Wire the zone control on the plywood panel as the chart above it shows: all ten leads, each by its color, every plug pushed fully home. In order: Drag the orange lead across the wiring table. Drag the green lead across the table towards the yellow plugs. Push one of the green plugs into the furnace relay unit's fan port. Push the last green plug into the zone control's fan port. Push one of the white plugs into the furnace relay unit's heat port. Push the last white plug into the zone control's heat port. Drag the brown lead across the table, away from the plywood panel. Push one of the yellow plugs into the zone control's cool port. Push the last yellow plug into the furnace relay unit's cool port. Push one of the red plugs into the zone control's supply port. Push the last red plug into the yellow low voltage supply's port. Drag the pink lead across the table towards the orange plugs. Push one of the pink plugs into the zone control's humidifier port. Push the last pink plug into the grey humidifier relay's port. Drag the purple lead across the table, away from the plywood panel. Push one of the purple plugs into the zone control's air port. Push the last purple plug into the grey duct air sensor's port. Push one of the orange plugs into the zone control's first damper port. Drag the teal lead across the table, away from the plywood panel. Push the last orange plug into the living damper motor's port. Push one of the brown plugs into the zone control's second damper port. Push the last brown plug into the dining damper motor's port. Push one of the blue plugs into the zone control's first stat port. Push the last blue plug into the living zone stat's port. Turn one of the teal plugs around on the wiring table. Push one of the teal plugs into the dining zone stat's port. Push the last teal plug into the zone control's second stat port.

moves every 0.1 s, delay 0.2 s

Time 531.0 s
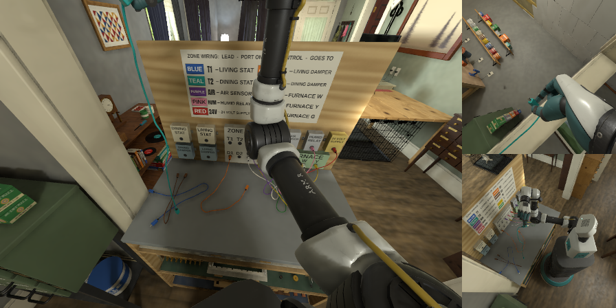C540 R467492326422562489446426460001t515535625i516558625m507545563r490543556l478542551e523557330 E475539

hold
hold
hold
hold
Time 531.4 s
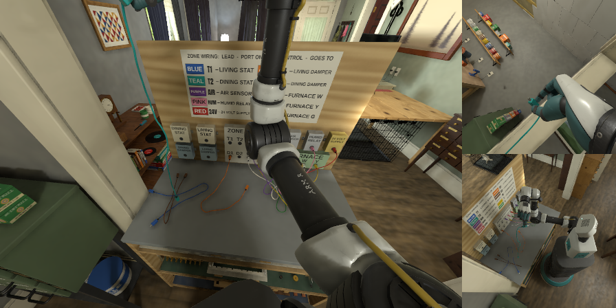C540 R467492326422562489446426460001t515535625i516558625m507545563r490543556l478542551e523557330 E475539

hold
hold
hold
hold
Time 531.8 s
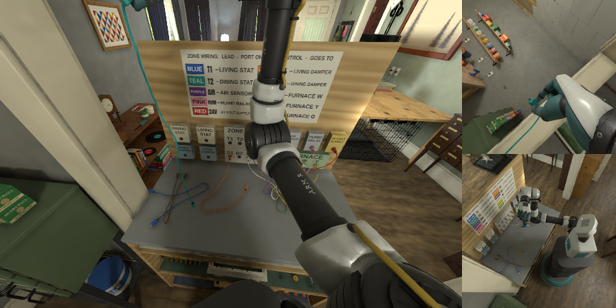C540 R467492326422562489446426460001t515535625i516558625m507545563r490543556l478542551e523557330 E475539

hold
hold
hold
hold
